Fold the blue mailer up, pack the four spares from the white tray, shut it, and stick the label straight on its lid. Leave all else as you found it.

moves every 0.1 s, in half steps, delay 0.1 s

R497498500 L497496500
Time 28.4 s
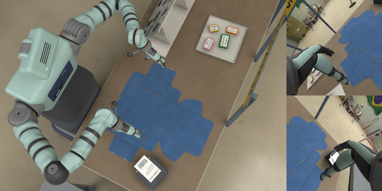C572 R465856314500600500589500455081t513490603i518589604m503590605e400798265 L494868405500600500411500545080t513510603i518411604m503411605e448845484

R497490500e498480506 L497490498e505446514
R496478499e492446514 L497480498e507370525
R496474499e490432520 L494472501e504348518
R496482499e494446518 L496478502e502382507
Re499472512 L499492502e503436500
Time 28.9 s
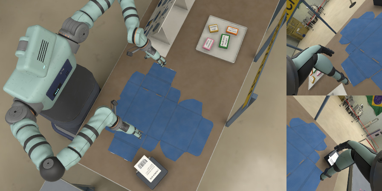C572 R464852314500600500589500455081t513490603i518589604m503590605e398786268 L493864405500600500411500545080t513510603i518411604m503411605e449817487

Le500474500
hold
hold
hold
R496496499 L496496499 B498499500
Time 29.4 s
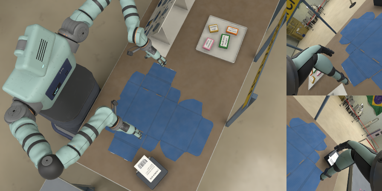C572 R465852314500600500589500455081t513490603i518589604m503590605e398785269 L494865405500600500411500545080t513510603i518411604m503411605e449814487

B490495501
B478488502
B466481503
B456476503
B450473504
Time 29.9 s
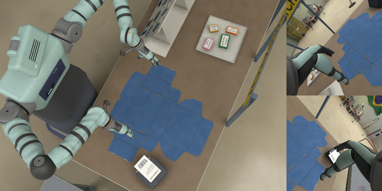C572 R450852314499600500589500455081t513490603i518589604m503590605e382784268 L478865406500600500411500545080t513510603i518411604m503411605e432813487

B449472504
B452473504
B458477503
B467482503
B479488502
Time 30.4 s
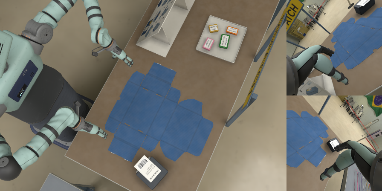C572 R422852314500600500590500457081t513490603i518589604m503590605e357785268 L448864406500600500410500544080t513510603i518411604m503411605e403814487

B491495501
hold
hold
hold
hold
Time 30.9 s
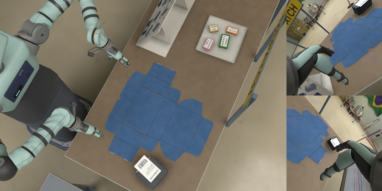C572 R421852314499600500590501457081t513490603i518589604m503590605e354785268 L448865407499600500410500543080t513510603i518411604m503411605e400814487

hold
hold
hold
hold
hold
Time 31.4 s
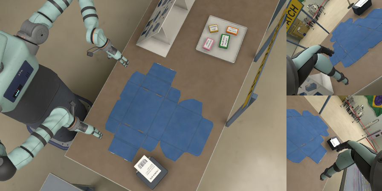C572 R420852314500600500590500457081t513490603i518589604m503590605e354785268 L447865407500600500410500543080t513510603i518411604m503411605e400814487

hold
Li499500500m500506500
Li498500500m500528495
Li496500500m501547477
Li496500500m502544463
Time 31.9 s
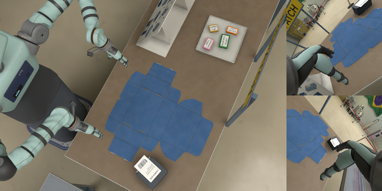C572 R420852314500600500590500457081t513490603i518589604m503590605e354785268 L447865407500600500410500543073t513510603i516411604m502439600e400814487

Lm503525466
hold
Lm500502492
Lm500500495
hold
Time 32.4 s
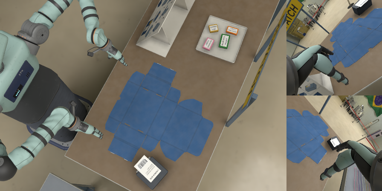C572 R420852314500600500590500457081t513490603i518589604m503590605e354785268 L447865407500600500410500543060t513511603i513412604m505464564e400814487

Ri499500500m500494500 Lm500500498
Ri497500500m500472495
Ri496500500m501453477
Ri496500500m502456463
Rm503475466
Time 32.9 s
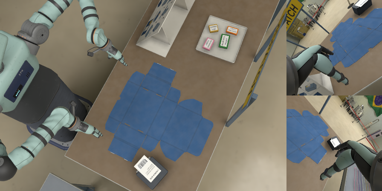C572 R420852314500600500590500457065t513490603i514589604m504544585e354785268 L447865407500600500410500543060t513511603i513412604m505463562e400814487

hold
Rm500498492
Rm500500495
hold
R496498499502500501500m500500498
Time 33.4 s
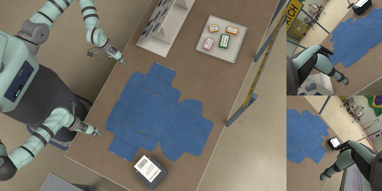C572 R420852314500600500590500457060t513489603i513588604m505537563e354785268 L447865407500600500410500543060t513511603i513412604m505463562e400814487

R492502504505502504500
R487508508510506507500
R482512511516508512500e501510496
R477514518523510517500e499508494
R471514523529512518500e499512494
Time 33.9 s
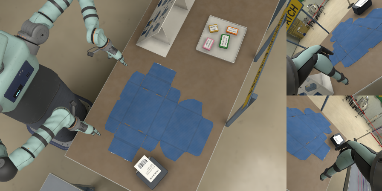C572 R416855318491599512587514452060t513489603i513588604m505537562e354787267 L447865407500600500410500543060t513511603i513412604m505463562e400814487

R466514530533516522500e499516492
R463514537539520528500e500522490
R461508543544522532500e499520487
R459502549550526534500e497520488
R460490555554530537500e495524486
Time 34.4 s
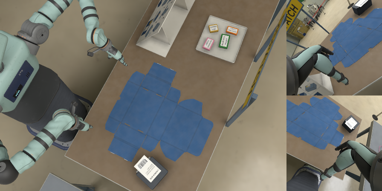C572 R406858330473581552568554450060t513489603i513588604m505537562e353791265 L447865407500600500410500543060t513511603i513412604m505463562e400814487

R465478558558534540500e497528488
R471466560561538545500e497530488
R479452559566540548500e495532486
R491436553568544550500e492534484
R505424544569548555500e490536483
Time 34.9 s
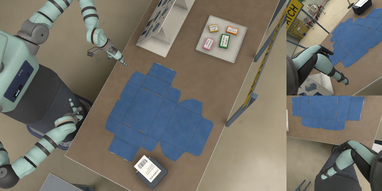C572 R400845348479524595520596480060t513489603i513588604m505537562e352798261 L447865407500600500410500543060t513511603i513412604m505463562e400814487

R520416530571550559500e491536486
R535408516574552561500e487538483
R551408498574552564500e487542483
R567414477573552566500e488540486
R582422456574554569500e487536488
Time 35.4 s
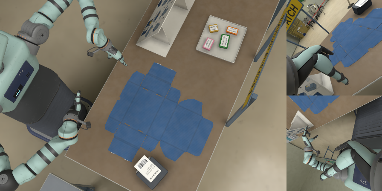C572 R414820351532461586470582548060t513489603i513587604m505537562e348807257 L447865407500600500410500543060t513511603i513412604m505463562e400814487

R589438439573556570500e488536489
R594460425569554572500e491536491
R599486416566554576500e495534496
R598514413558554580500e500534500
R591546420552554585500e506534505
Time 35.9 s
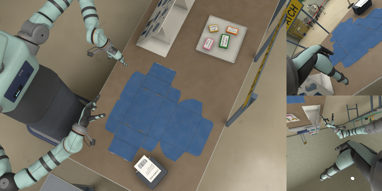C572 R443813328592471527475511596060t513489603i513587604m505537562e347815255 L447865407500600500410500543060t513511603i513412604m505463562e400814487

R578580431544552592500
R556604447535544595500
R529614467526536593500e523532519
R503614485520526589500e523530522
R482606497515518585500e522528524
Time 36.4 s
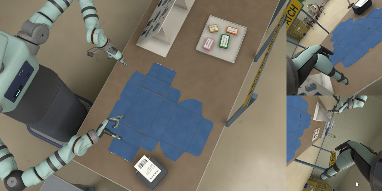C572 R456844315586551492522478595060t513489603i513587604m505537562e351824259 L447865407500600500410500543060t513511603i513412604m505463562e400814487

R467596501509514579500e521524523
R457586501507512572500e519524521
R452578497503508567500e517526520
R451566492499506559500e516524519
R454558489498506550500e511524518
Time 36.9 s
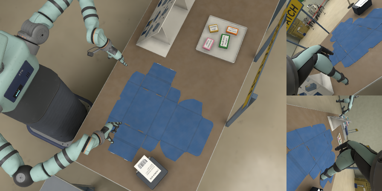C572 R444869314535593490541494591060t513489603i513587604m505537562e356831264 L447865407500600500410500543060t513511603i513412604m505463562e400814487

R456550485497506545500e510522517
R459542485493506540500e510520517
R463534486494504532500e508518516
R469526488496504526500e508514513
R477520488495502521500e507512510
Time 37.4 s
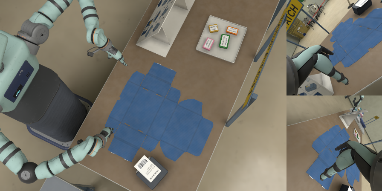C572 R433881311500599486545512589060t513489603i513588604m505537562e357836268 L447865407500600500410500543060t513511603i513412604m505463562e400814487

R481514491497502515500e506510509
R488506496499502509500
R492500497
hold
hold
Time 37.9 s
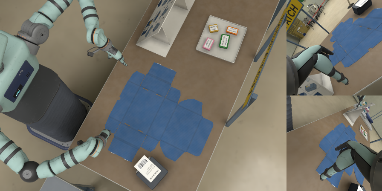C572 R430883310492598484544517588060t513489603i513588604m505537562e357837268 L447865407500600500410500543060t513511603i513412604m505463562e400814487

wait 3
R496494499
hold
hold
R496502499 L504500498
R496522499 L537516490500496503500
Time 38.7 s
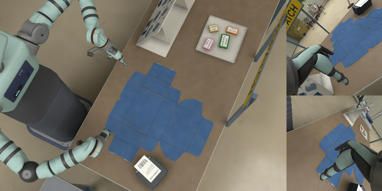C572 R430883309492598484544517588060t513489603i513588604m505537562e357837268 L447865407500600500410500543060t513511603i513412604m505463562e400815487

R496542499 L571534480501490506500
R497552500 L588544475502490507500
R497550500 L589546473504490505500
R494528501 L588544475504490505500
R493506500500500500500 L587542476504488505500
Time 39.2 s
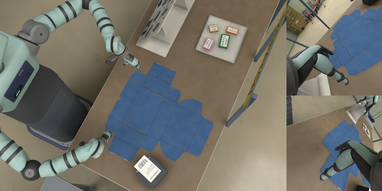C572 R429895310492598485544517588060t513489603i513588604m505537562e356844270 L470877400492600501407492535060t513511603i513412604m505463562e413834472

R496496499 L587542476504488505500
L588542475502490504500
L589544476502490504500
L589544476502488504500
L590542474502488504500
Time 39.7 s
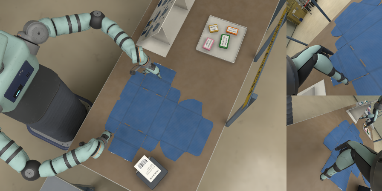C572 R429895310492598484544517588060t513489603i513588604m505537562e356844270 L495890394485599502404485525060t513511603i513412604m505463562e423842449

R496502499 L582546476503490502500
R496532499 L548558485504494501500
R496560499 L511566495
R497556500 L497556500
R499536502 L498538503
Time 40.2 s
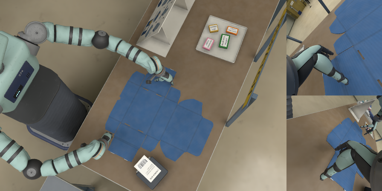C572 R429906309492598485544517588060t513489603i513588604m505537562e356849273 L506906390482598504404482520060t513511603i513412604m505463562e426844426

R498518503 L496518502
hold
R498500499 Li500498499
Ri501502500 Li500498499
R500500500
R506500502 L490502500
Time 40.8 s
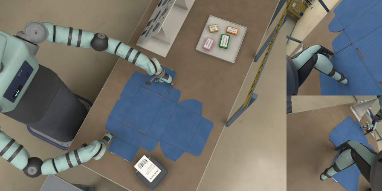C572 R429908310493599485544517588061t513489603i513588604m505537562e356850274 L507908390484599503403484520059t513511603i513413604m505463562e426845425

R509498504 L482502497i500496499
R503500500i499502499 L478500499
R491500496i499503499 L472500504i502499500
R478500489i498503499 L458500507i502503501
R469498485 L446498510i502506503
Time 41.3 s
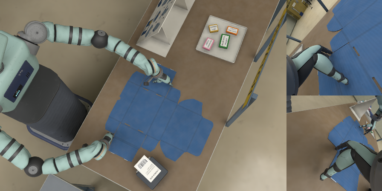C572 R429908309492599485544517588062t513489603i513591603m505537562e355850273 L502908390484599504403484520064t513511603i512405601m505463562e424848435

R466498482i500499500 L435498512i502508504
R464498481i500498501 L432498512i502510504
R463498483i501498501 L435498512i502511504
R466498482i501498501 L436498510i502511504
R467498484 L434500509i501510504
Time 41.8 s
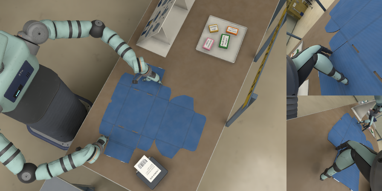C572 R420908305493599485544517588061t513489603i512590603m505537562e347851266 L486908393484599504403484519062t513511603i513408602m505463562e418852451

R466498485 L434500509e483498540
R466498485i501499500 L434500509i501510504
R466498485i501499500 L434500509
R468498486 L435500507i502509503
R469500488 L441500506
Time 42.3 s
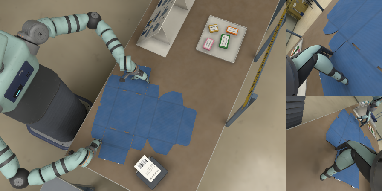C572 R412908301493599485544517588061t513489603i512589604m505537562e339851260 L470908396484599503403484519061t513511603i512411604m505463562e413851462

R477500491 L452502505
R483496493 L468498504
R485474494 L485476504
R486446492i501499500 L500448507
R491420496i500500501 L504420505i500499500
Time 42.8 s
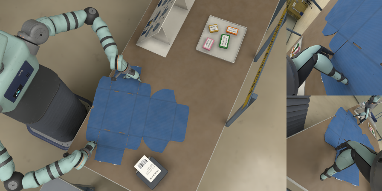C572 R407904298492599485544517588060t513489603i513588604m505537562e335847256 L462905397483599504403483520057t513511603i514418606m505463562e411848467

R494410498i500501500 L500410503i499494498
R497440500 L498442503i499493498
L499478502
hold
R498498499
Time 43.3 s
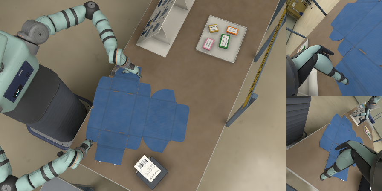C572 R406890298492598485544517588061t513489603i513589604m505537562e335840254 L463891398483598504404482520060t513511603i513412604m505463562e413842468

hold
hold
L496496499
L496494499
L496494499
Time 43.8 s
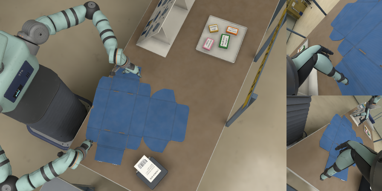C572 R406890298492598485544517588061t513489603i513589604m505537562e335840254 L462891398483598504404482520060t513511603i513411604m505463562e414841468

hold
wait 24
B500500501
B499499510
B499498527
B498498544
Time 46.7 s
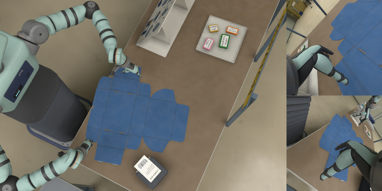C572 R408890300492599485542517589061t513489603i513589604m505537562e339840254 L462890401483598503403482518060t513511603i513411604m505463562e410841472

B498497555
B498497558
B498497553
B498498541
B499499525
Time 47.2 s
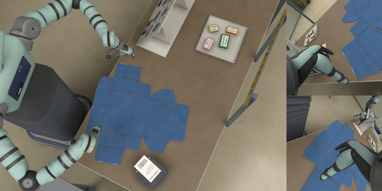C572 R420890319496598483524517596061t513489603i513589604m505537562e362840260 L453890429482598500402482498060t513511603i513411604m505463562e388841488

hold
hold
hold
hold
hold
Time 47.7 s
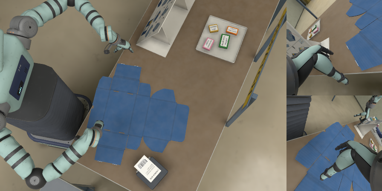C572 R422890322496598483521517596061t513489603i513589604m505537562e364840261 L451890432482598499402482495060t513511603i513411604m505463562e386841489

hold
hold
hold
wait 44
R514494491502508497500i499497501 L509494481501514496500
R533492482505516494500t500502501i499494502 L519492464499530492500t500492502i500508502m500500499
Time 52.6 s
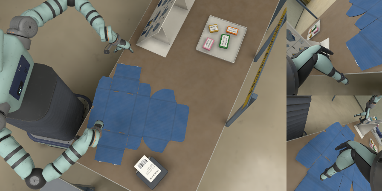C572 R423890321497599484524516596061t513489603i513588604m505537562e363840261 L452890431483599500401483500060t513511603i513411604m505463562e387842488

R541492478506518492500t500505501 L523492458500536490500t500498501i500502501m499500500
R541492478507518490500t500507501i500494499 L522492457500536490500t500494501i499506501m500500501
R538492478505518489500t500505501 L521490458498534489500t500495498i499505497m500500501
R537492480504518491500t500505500i500497497 L522492459497534490500
R538490478504520491500t500507496i500496494 L522492459497536490500t500495495i500505494
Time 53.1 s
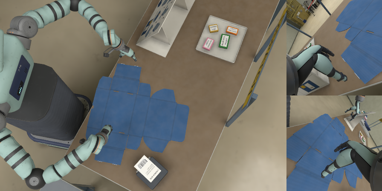C572 R435889315502599489541509591049t513496605i513579604m505537562e363841261 L459889419493600503406492533046t513502603i513421604m505463563e391845482

R540490479507520490500t500509490i500496494 L522492459498536489500t499495494i500504494
R540492479507518490500t500507489i500496494 L521492458500534490500i500504494
R537492480504518491500i500496494 L521490458500534490500t500495493i500504494
R537492480504518491500t500503494i500496494 L522492459497534490500t500495493i500504494
R537490480505518489500t500504496i500496495 L522492459497536490500t500495494i500504495
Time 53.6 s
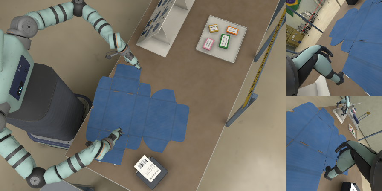C572 R446887309509599494557500582035t513507594i513571594m505537562e364842263 L466887408503600503422501562035t513494594i513429594m505463563e396847475

R537490480505520489500t500503498i500499500 L521492461498536489500t500496496i500504497
R538492478506520492500t500509499i501491499m500500498 L521492461498534489500t500496500i500504499m500500499
R540492479506518492500t500501500i500499500m499500500 L521492461500534490500t501490499i502510497m500500497
R536492482504516491500t500507499i501492497m500500499 L522490459500534490500t500498500i500502500m500500499
R520494490502510494500t500498499i500502499m500500501 L522492459498536489500t500501499i500497500m500500501
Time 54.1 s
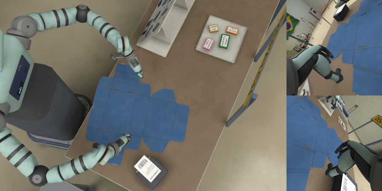C572 R458886304516599497570491571025t513513592i513566592m505537562e366843265 L473886396513599499447507585022t513485591i514438590m505463561e402848466

Ri500502499 L520492463497534490500
R497496500 L511492478499520494500m500500501
Rt500498500 L500496493
hold
hold
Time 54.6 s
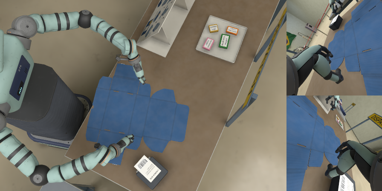C572 R458885303517599497571490570028t513511591i513567591m505537562e366843265 L476885391516599496462510592028t513489591i513432591m505463563e405848460

hold
hold
R499496502 L499496502
L499496504
hold
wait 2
